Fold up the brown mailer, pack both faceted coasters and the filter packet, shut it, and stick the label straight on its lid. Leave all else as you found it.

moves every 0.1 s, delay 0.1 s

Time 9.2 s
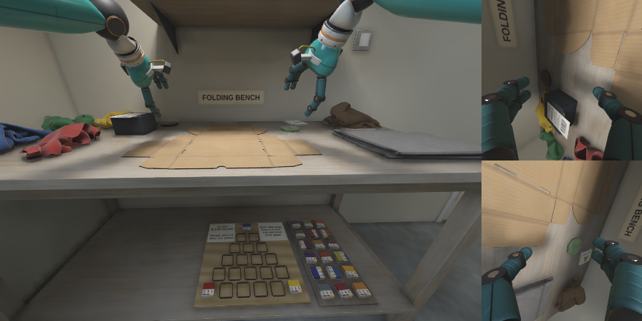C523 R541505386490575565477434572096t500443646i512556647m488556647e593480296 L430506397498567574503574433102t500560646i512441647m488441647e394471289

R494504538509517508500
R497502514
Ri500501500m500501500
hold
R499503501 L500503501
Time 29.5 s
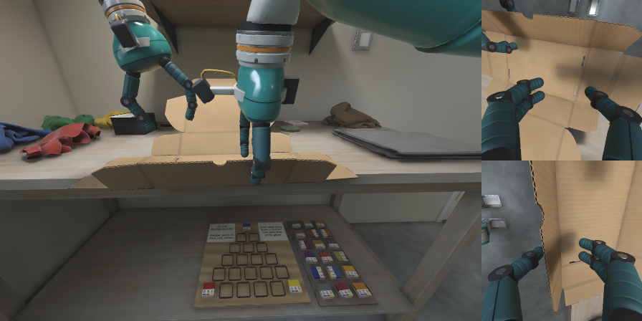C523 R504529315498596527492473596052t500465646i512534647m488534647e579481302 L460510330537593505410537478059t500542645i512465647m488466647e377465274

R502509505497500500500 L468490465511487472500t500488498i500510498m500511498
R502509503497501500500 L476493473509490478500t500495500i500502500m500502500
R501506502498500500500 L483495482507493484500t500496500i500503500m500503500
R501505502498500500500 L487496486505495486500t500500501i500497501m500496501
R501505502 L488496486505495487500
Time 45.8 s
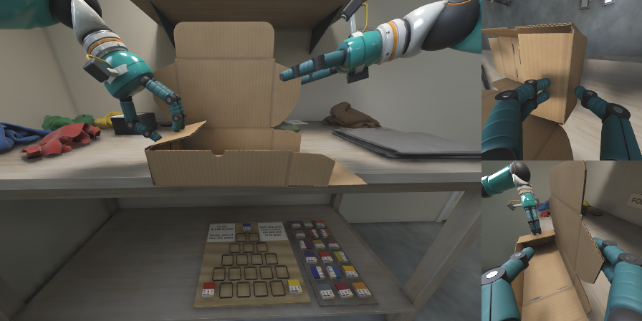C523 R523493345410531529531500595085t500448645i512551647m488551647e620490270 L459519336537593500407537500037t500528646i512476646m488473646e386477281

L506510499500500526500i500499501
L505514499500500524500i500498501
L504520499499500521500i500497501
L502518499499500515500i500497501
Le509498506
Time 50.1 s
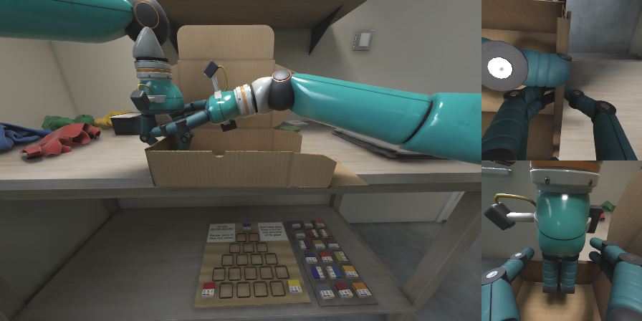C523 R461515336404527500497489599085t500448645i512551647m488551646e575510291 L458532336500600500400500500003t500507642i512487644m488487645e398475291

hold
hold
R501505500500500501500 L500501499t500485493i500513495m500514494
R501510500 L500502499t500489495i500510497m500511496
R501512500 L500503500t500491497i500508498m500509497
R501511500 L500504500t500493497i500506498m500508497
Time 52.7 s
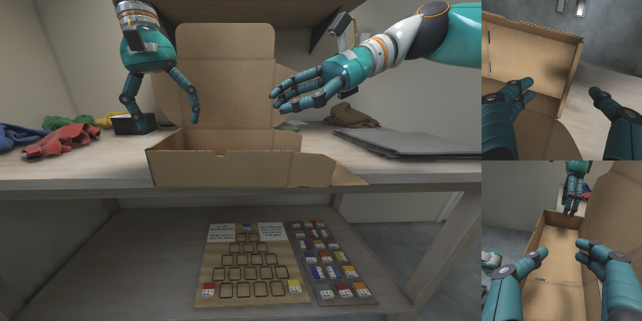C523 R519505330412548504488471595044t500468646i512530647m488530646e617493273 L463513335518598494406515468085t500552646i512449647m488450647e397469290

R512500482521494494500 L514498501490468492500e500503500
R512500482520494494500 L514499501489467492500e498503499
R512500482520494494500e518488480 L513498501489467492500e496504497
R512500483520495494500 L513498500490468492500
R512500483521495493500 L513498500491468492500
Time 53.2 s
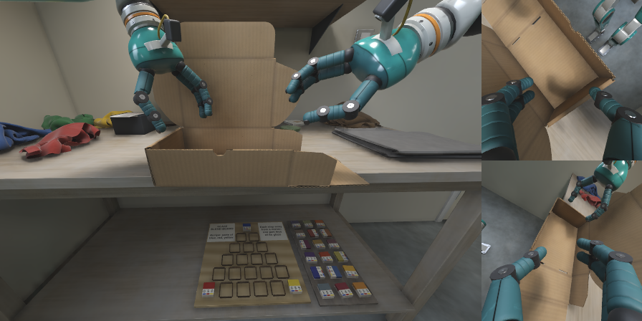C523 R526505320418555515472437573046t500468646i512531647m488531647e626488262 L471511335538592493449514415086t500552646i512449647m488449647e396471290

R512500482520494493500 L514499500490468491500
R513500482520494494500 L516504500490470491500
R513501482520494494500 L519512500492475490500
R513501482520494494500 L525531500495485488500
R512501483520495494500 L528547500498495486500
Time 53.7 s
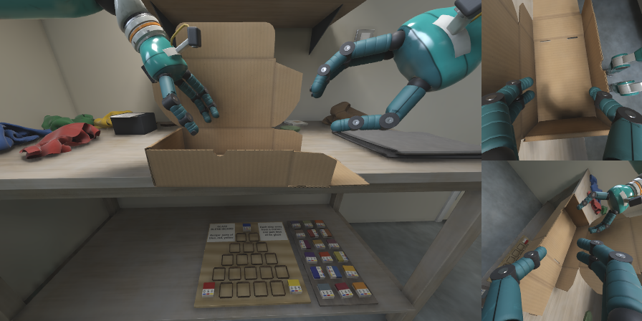C523 R532505312421556526458421544046t500468646i512531647m488531647e634481248 L481517336554584500490507401086t500552646i512449647m488449647e393479287

R511503484519495494500 L522549500499499489500e506535494
R508508486517495495500 L513540500500500493500e504525494
R501522491510497497500 L505526500
R494536497 L501516500
R490540505 L500510500
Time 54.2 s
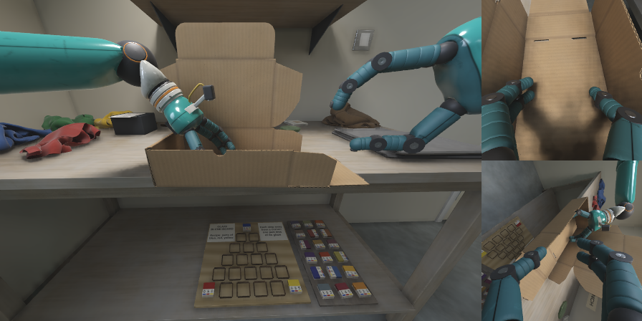C523 R534513306423554534450416522046t500468646i512531647m488531647e636484238 L488535336564577500491507401086t500552646i512449647m488449647e396492285

R489537510 L500509500
R492523508 L500509499500500500500
R497509503
hold
L500509499
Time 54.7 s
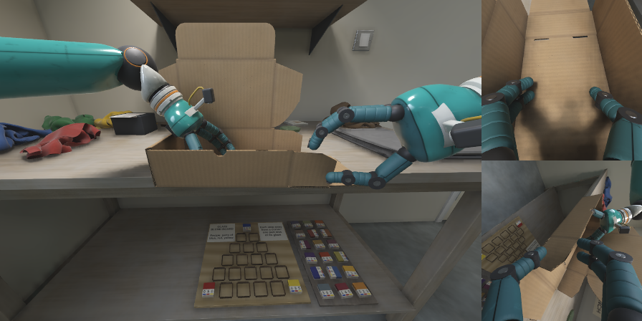C523 R531524308423554534450416522046t500468646i512531647m488531647e633492241 L488535336565576500491507401086t500552645i512449647m488449646e396492285

hold
hold
hold
R501499502
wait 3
R499499514500498501500
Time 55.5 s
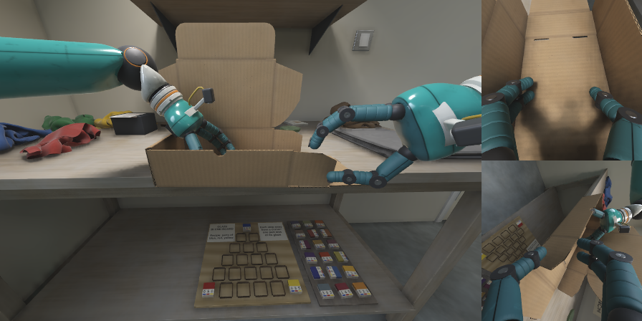C523 R532523309423554534450416522046t500468646i512531647m488531647e633492241 L488535336565576500491507401086t500552645i512449647m488449646e396492285

R497499528501496503500
R493500534502494505500 Lt500500501
R489501532503493506500
R482501527503491507500
R475501521502490508500
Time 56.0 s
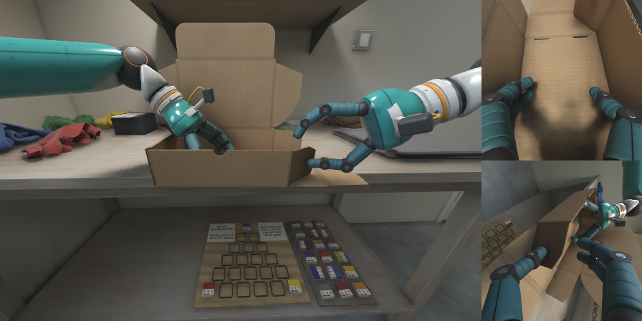C523 R527523324415546526456411513046t500467646i512531647m488531647e624504253 L488535336565576499491507401086t500552646i512449647m488449646e396492285

R470501512502489509500
R468501504502487508500
R469501496501484506500
R471500489501482504500
R475500482500481502500
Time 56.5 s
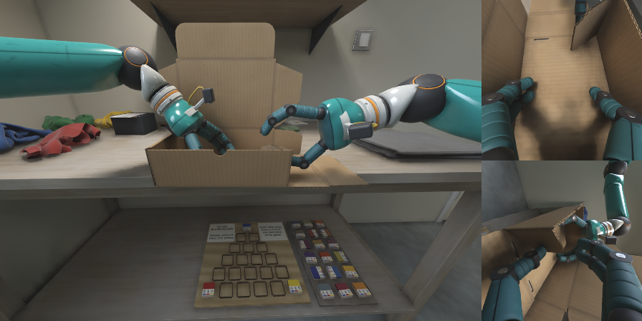C523 R509523323406534500466406500047t500467646i512531647m488531647e610515264 L488535336565576499491507401086t500552646i512449647m488449646e396492285

R484500481501482500500
R510498497507493496500t500500499e506490504
R536495516513506494500e524481490
R549493525516511493500
R549494527517509493500
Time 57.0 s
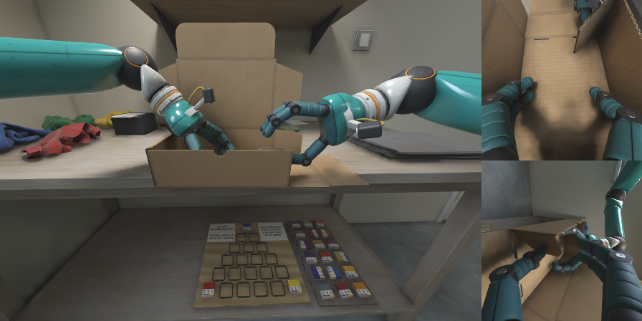C523 R519522325409541503459410484047t500467645i512531647m488531647e614510264 L488535336565576499491507401086t500552646i512449647m488449646e396493285

R542500529519499493500t500500501
R535504531522489493500
R530506532523484493500
R528507534524483493500
R518508543524482495500 Lt500500499
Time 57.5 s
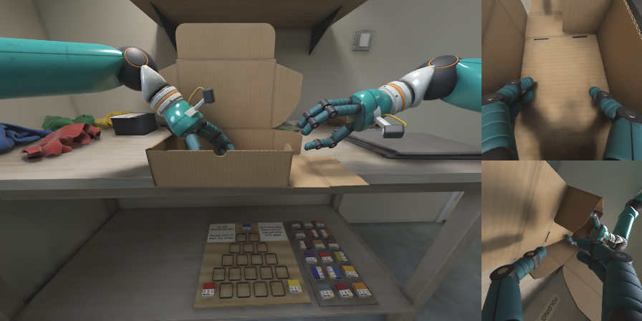C523 R539523341414550506456430444047t500467646i512531647m488531647e613506269 L488535336565576499491507401086t500552646i512449647m488449646e396492285

R505508549522483497500
R491505534513490499500 Lm500500501
R483502513505497499500
R481501502 Lt500499501
R481500499
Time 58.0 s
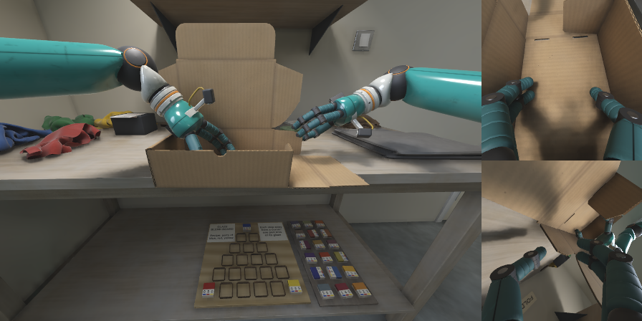C523 R535525355414551502465445424047t500467646i512531647m488531647e600505282 L488535336565576500492508401086t500552645i512449647m488449647e396493285

R488501488497502501500e508504491
R495501475493505502500
R495500469488508503500 Lt500499501m500499500
R488499470484511505500
R480499475483512507500
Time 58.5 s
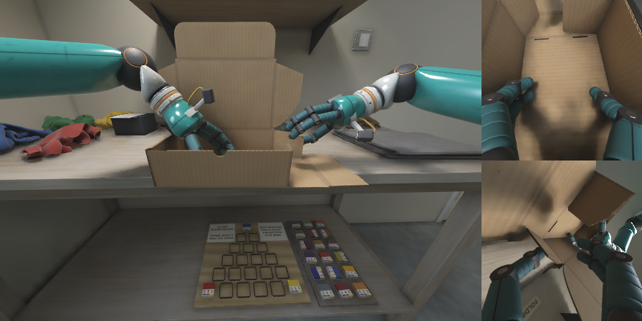C523 R528525341412547505459430441047t500467646i512531647m488531647e607509273 L488535336565576500491507401086t500552645i512449647m488449647e396492284

R475499482484512509500t500501499
R470500491485511510500
R468500499486510510500
R467500508488510508500
R469500515490509505500t500501500
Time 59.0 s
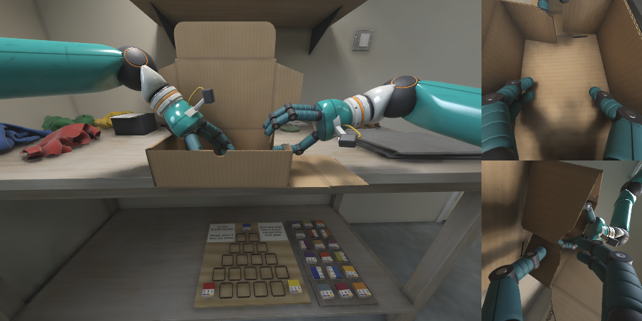C523 R513524339407536512462413467047t500467645i512531647m488531647e604516269 L488535336565576499491507401086t500552646i512449647m488449647e396492285

R474500522492508503500t500501500
R483500523493508501500
R507497507494505499500e507491503
R531493488495501497500
R544491479495500496500t500500501
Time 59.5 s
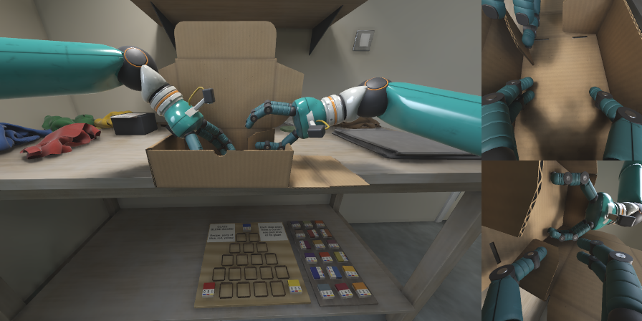C523 R514522342409538517459410483046t500468645i512531647m488531647e604514272 L488535336565576499491507401086t500552646i512449647m488449647e396493285

R541492479495499497500
R525495487497499498500
hold
R500500500
R500501501
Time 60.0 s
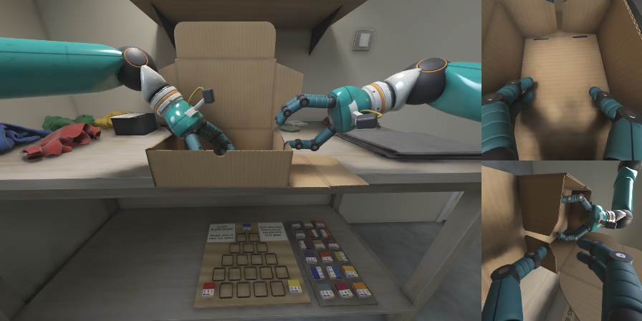C523 R523520337410541515457411486046t500468646i512531647m488531647e613510266 L488535336565576499491507401086t500552646i512449647m488449647e396493285

hold
hold
R523500489498503501500t500504500i500496500m500496500
R546501477497506501500t500508498i500494499m500495499
R556504470498506502500t500503500i500497500m500497500e534491449
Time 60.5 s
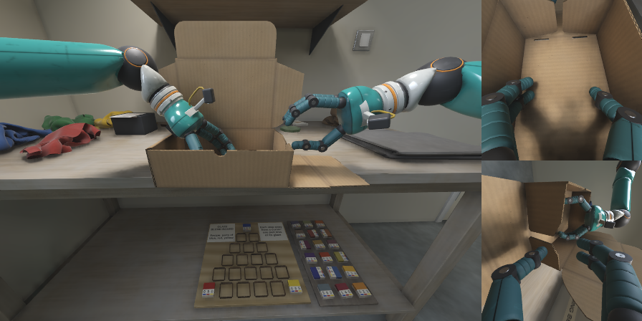C523 R533520332410541518457410490040t500471646i512528647m488529646e619509257 L488535336565576499491507401086t500552646i512449647m488449647e396492284

R552508469498505503500t500509498i500494499m500494499
R549514467498504505500t500499500i500500501m500499500
R546519465498503506500i500501500
R544523465499503506500i500502500
R540528469499502506500
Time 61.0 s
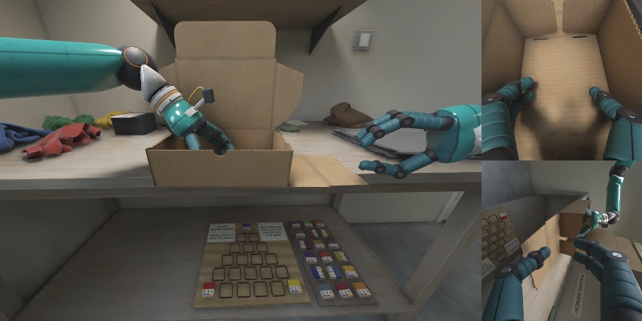C523 R560528312409533524465406495036t500473645i512527646m488526646e628510228 L488535336565576499491507401086t500552646i512449647m488449647e396492285

R526542480499501504500e492515472
R510555491e486520490 Lt500501500
R498562500e482525502
R493559507
R486537518
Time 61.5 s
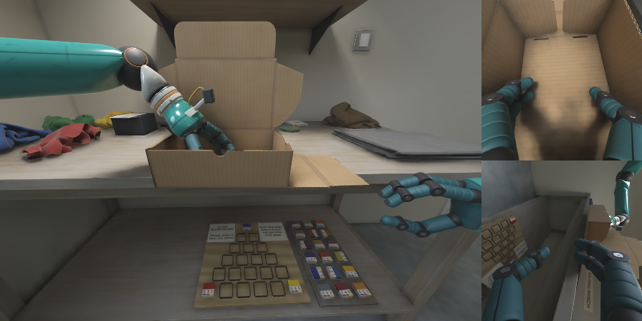C523 R563556310408530524468405496037t500473645i512527646m488526646e620521223 L488535336565576500491507401086t500552645i512449647m488449647e396492285

R482511527
R486490522
R493477512500500499500
R496468505502497500500
R494464504504493501500e509487513
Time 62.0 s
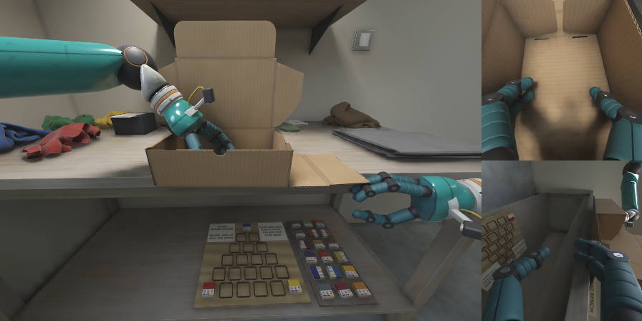C523 R558549318408530523468406494037t500473645i512527646m488526646e618522231 L488535336565576500491507401086t500552645i512449647m488449647e396492285

R489463505503490500500m500501500 Lt500500501
R485465507502489500500
R481468509500490500500m500502501
R477471512498491501500
R473475514495493504500
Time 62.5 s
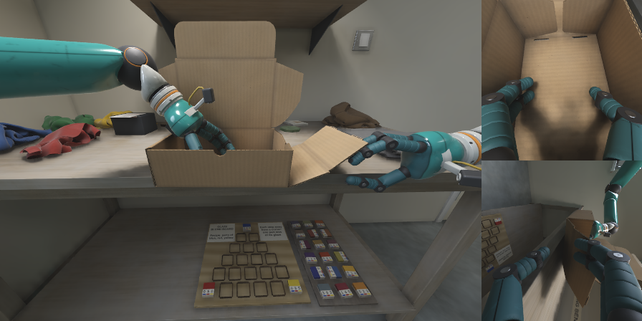C523 R549531321405529507470406487037t500473645i512527646m488526647e620516245 L488535336565576499491507401086t500552646i512449647m488449647e396492285

R471480515493494507500
R470483515493496505500
R470484516494498500500
R470486516495500494500m500502500
R469487516495501489500e496481529
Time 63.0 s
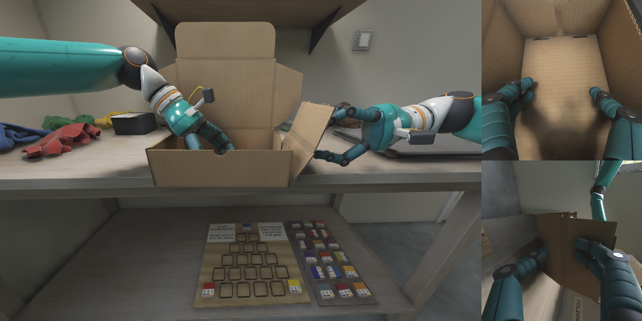C523 R532520330404529498471404497037t500473645i512527646m488527647e613515260 L488535336565576499491507401086t500552646i512449647m488449647e396492285

R468489516497501484500 Lt500500499
R470491515499501481500
R479495510500501479500
R488499504500500479500
R492502501500500479500m500503501 Lt500499501
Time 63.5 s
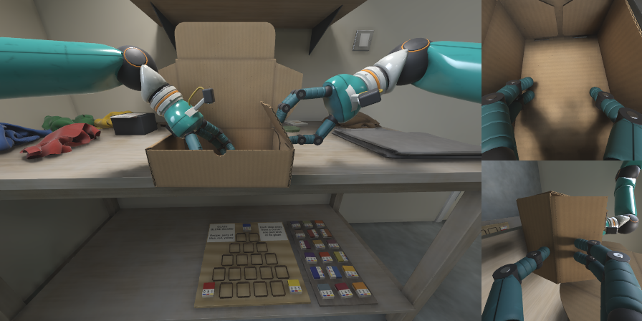C523 R521518335420560499440420499037t500473645i512527646m488526646e610501276 L488535336565576500491507401086t500552645i512449647m488449646e396492285

R493503500500500478500
R493504500500499478500
R494504500500499480500
R496503500500500487500m500503502
Lt500500501
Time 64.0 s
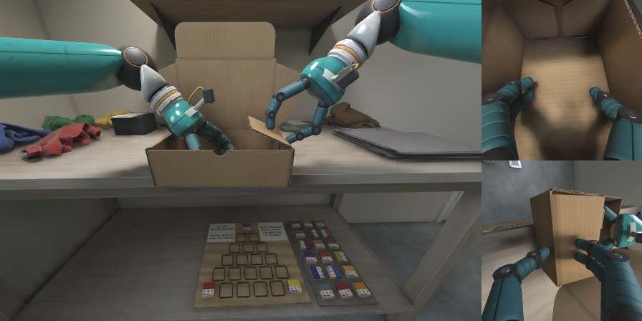C523 R520519335442581500419442498037t500473645i512527646m488527646e606490286 L488535336565576500491507401086t500552645i512449647m488449647e396492285

R500503500
hold
hold
R499503499499500495500
R498504498499501489500m500501500
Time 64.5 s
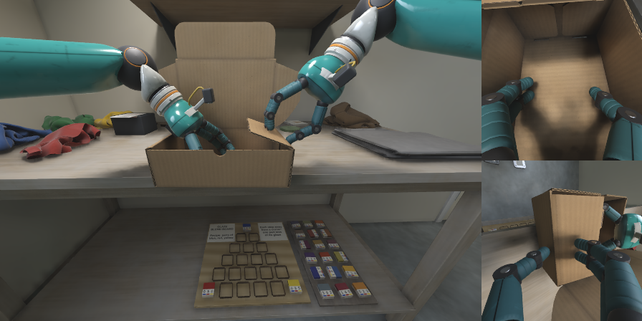C523 R520519335444583500417444499038t500473645i512527646m488529648e605489287 L488535336565576499491507401086t500552646i512449647m488449647e396492285

R495505498499501482500
R494507499499500477500
R494508500500500475500m500499500
R495510500500500475500m500499500
R495514500500500477500
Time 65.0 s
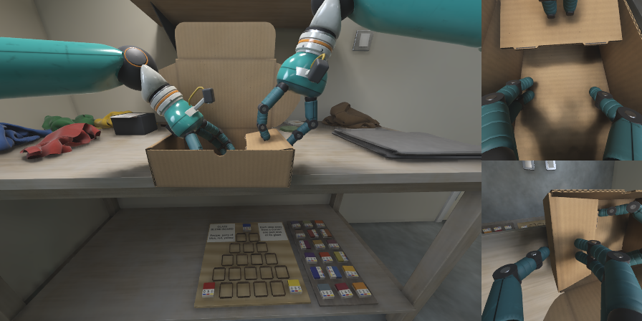C523 R518523334484599500401484500038t500473645i512527646m488528647e592481297 L488535336565576499491507401086t500552646i512449647m488449647e396492285

R496517501500500481500m500499500
R498513501500500489500i500500501m500498500
hold
hold
Ri500499500m500498499
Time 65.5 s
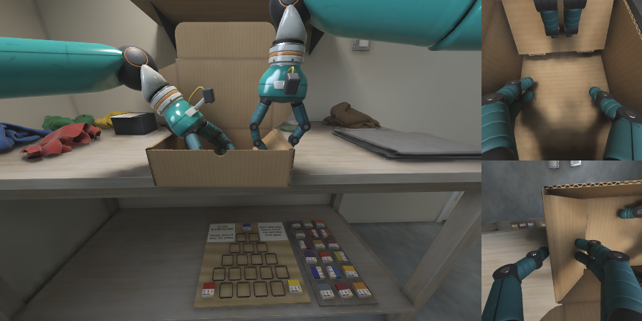C523 R517526334498600500400498500038t500473645i512528647m488528647e583480301 L488535336565576499491507401086t500552646i512449647m488449647e396492285

R501503501t500503500 L500508500
R501506501499500499500t500504501m500499500 L501499500
R501509501 L502487499501500499500
R501510501t500504500 L507473500501500489500m500501500
R502510500500500500500t500505500 L511465500500500479500m500501500
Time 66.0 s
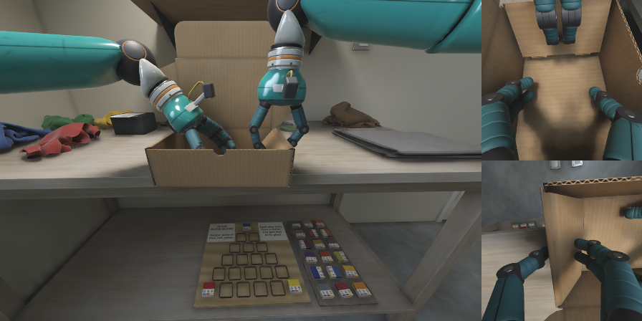C523 R517529334499600500400499500033t500477646i512527647m488527647e583480301 L489529335569572500491508401086t500552646i512449647m488448647e395492284

R501511500t500506500 L515465500500500475500
R501511500500499499500t500501500m500499500 L520467500500500474500
R501508500t500505498i500495499m500494499 L531473500500500474500
R501505500t500507497i500492498m500492498 L538481500500500476500e523529498
R502503500t500508497 L537493500500500484500e524522502
